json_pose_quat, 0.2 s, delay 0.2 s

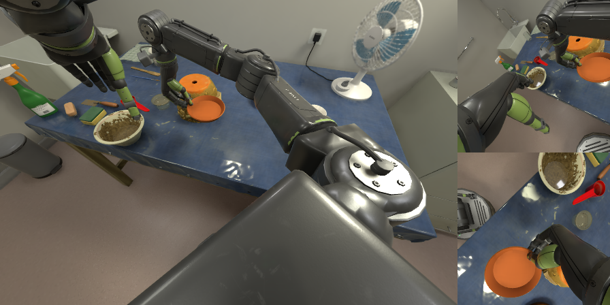R 543 -213 976, -48 -44 -76, 53 55 -65, 0, tips 16 40 124, 22 55 125, 3 54 125, -12 47 120, -28 52 109. L 422 -43 1149, 0 0 -100, -100 0 0, 96, tips 15 12 123, 21 -106 124, 4 -106 125, -13 -107 122, -28 -104 102. Camera 81 -45 1348, 45 -34 -82, -60 -80 0
{"right": {"position": [0.543, -0.213, 0.976], "rotation": [0.150, -0.358, -0.867, 0.313], "gripper": 0.000, "thumb": [0.016, 0.040, 0.124], "index": [0.022, 0.055, 0.125], "middle": [0.003, 0.054, 0.125], "ring": [-0.012, 0.047, 0.120], "little": [-0.028, 0.052, 0.109]}, "left": {"position": [0.422, -0.043, 1.149], "rotation": [0.000, -0.707, 0.707, 0.001], "gripper": 0.096, "thumb": [0.015, 0.012, 0.123], "index": [0.021, -0.106, 0.124], "middle": [0.004, -0.106, 0.125], "ring": [-0.013, -0.107, 0.122], "little": [-0.028, -0.104, 0.102]}}

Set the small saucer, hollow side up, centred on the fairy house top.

{"right": {"position": [0.557, -0.229, 1.003], "rotation": [0.114, -0.228, -0.903, 0.344], "thumb": [0.018, 0.073, 0.106], "index": [0.019, 0.034, 0.115], "middle": [0.005, 0.043, 0.120], "ring": [-0.011, 0.046, 0.120], "little": [-0.027, 0.052, 0.109]}, "left": {"position": [0.422, -0.042, 1.149]}}
